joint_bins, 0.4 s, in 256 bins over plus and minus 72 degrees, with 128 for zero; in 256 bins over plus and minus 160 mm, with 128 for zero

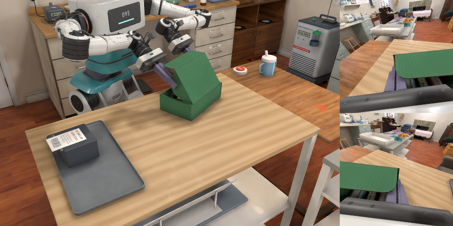R joints 95 36 -106 135 28 -91 106, 502 -114 138, 84 0 -55, -1 -100 -2, 2. L joints 74 34 -85 134 20 -102 92, 497 107 138, 84 2 -55, 5 -100 3, 2. Torso joints 280. Base. Camera 1142 -991 695, -51 67 -54, 80 60 -1

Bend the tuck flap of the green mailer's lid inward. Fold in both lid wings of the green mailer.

112 119 102 120 70 116 147 1 114 127 102 119 69 132 141 0 128 128 128 128
